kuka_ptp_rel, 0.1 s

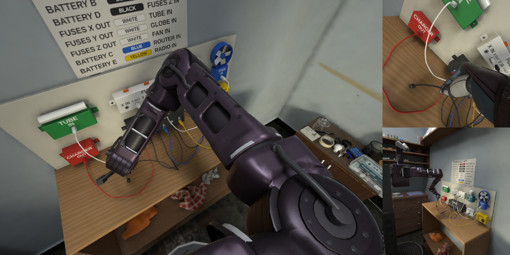R joints 92 16 -134 106 40 -68 121, 483 -59 932, -2 -11 -99, 99 -15 0, 0, tips 12 35 105, 14 42 105, 6 38 53, -8 36 47, -18 35 43. Torso joints 786. Base. Head -37 50. Camera 113 -47 1503, 51 -38 -77, -60 -80 0

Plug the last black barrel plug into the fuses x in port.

PTP_REL {A1 -2.95, A2 3.25, A3 1.43, A4 -0.52, A5 -3.73, A6 0.75, A7 -1.30}
SET_torso({t1 1.4})
